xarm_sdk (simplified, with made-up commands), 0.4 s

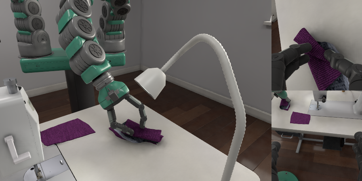R 497 -298 1016, 65 43 -63, 54 -84 -1, 126, tips 0 -75 146, 12 74 147, -12 74 147. L 775 179 803, 39 49 -78, 6 -86 -51, 23, tips 0 22 145, 12 -17 146, -12 -20 146. Camera 1219 60 1134, -88 23 -42, 25 97 0
right.set_servo_cartesian([497.4, -297.7, 1016.4, -179.2, -51.3, 32.4])
right.set_gripper_position(850)
right.move_thumb(0.0, -74.9, 145.6)
right.move_index(11.5, 73.6, 146.7)
right.move_middle(-11.5, 73.6, 146.7)
left.set_servo_cartesian([774.6, 179.1, 802.8, -146.6, -21.6, -9.4])
left.set_gripper_position(155)
left.move_thumb(0.0, 21.6, 145.2)
left.move_index(11.5, -16.8, 145.9)
left.move_middle(-11.5, -20.1, 146.0)

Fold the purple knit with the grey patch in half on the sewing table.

left.set_servo_cartesian([768.7, 171.0, 839.0, -152.8, -24.7, -7.5])
left.set_gripper_position(178)
left.move_thumb(0.0, 22.3, 145.0)
left.move_index(11.5, -20.8, 146.4)
left.move_middle(-11.5, -21.1, 147.0)
